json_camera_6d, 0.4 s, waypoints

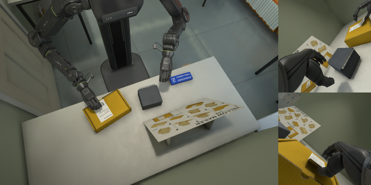R -223 67 926, 43 75 51, 43 33 -84, 32, tips 12 16 104, 18 60 105, 4 60 105, -10 60 102, -23 62 92. L 127 -91 950, -5 68 73, 16 -72 68, 53, tips 13 -6 104, 17 -72 106, 3 -72 105, -11 -72 102, -23 -74 91. Base. Camera 1740, 0 -39 -92
{"right": {"position": [-0.223, 0.067, 0.926], "rotation": [0.797, -0.577, 0.179, 0.429, 0.331, -0.841], "gripper": 0.032, "thumb": [0.012, 0.016, 0.104], "index": [0.018, 0.060, 0.105], "middle": [0.004, 0.060, 0.105], "ring": [-0.010, 0.060, 0.102], "little": [-0.023, 0.062, 0.092]}, "left": {"position": [0.127, -0.091, 0.950], "rotation": [-0.985, -0.154, 0.073, 0.163, -0.718, 0.677], "gripper": 0.053, "thumb": [0.013, -0.006, 0.104], "index": [0.017, -0.072, 0.106], "middle": [0.003, -0.072, 0.105], "ring": [-0.011, -0.072, 0.102], "little": [-0.023, -0.074, 0.091]}, "base": [0.000, 0.000, 0.000]}

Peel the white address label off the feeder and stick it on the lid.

{"right": {"position": [-0.220, 0.075, 0.927], "rotation": [0.792, -0.599, 0.117, 0.519, 0.562, -0.644], "gripper": 0.044, "thumb": [0.013, 0.009, 0.104], "index": [0.018, 0.065, 0.105], "middle": [0.004, 0.065, 0.105], "ring": [-0.010, 0.065, 0.102], "little": [-0.023, 0.068, 0.092]}, "left": {"position": [0.127, -0.091, 0.950], "rotation": [-0.985, -0.154, 0.073, 0.163, -0.718, 0.676], "gripper": 0.052, "thumb": [0.013, -0.006, 0.105], "index": [0.017, -0.071, 0.105], "middle": [0.003, -0.072, 0.105], "ring": [-0.011, -0.072, 0.102], "little": [-0.023, -0.075, 0.091]}, "base": [0.000, 0.000, 0.000]}
